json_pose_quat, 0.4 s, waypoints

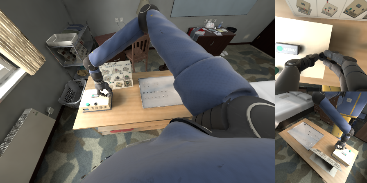R 711 20 921, 0 0 -100, -26 -97 0, 11, tips 0 -17 176, 15 17 177, -15 16 177. Base. Head -26 53. Camera 127 -35 1645, 54 -26 -80, -43 -90 0
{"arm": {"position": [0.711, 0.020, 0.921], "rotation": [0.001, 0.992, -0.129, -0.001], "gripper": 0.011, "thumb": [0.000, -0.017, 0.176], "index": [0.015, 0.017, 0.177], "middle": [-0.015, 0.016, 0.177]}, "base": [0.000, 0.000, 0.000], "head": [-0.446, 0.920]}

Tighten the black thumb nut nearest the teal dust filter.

{"arm": {"position": [0.712, 0.018, 0.922], "rotation": [0.001, 0.852, -0.524, 0.002], "gripper": 0.001, "thumb": [0.000, 0.004, 0.166], "index": [0.015, 0.001, 0.171], "middle": [-0.015, 0.001, 0.171]}}
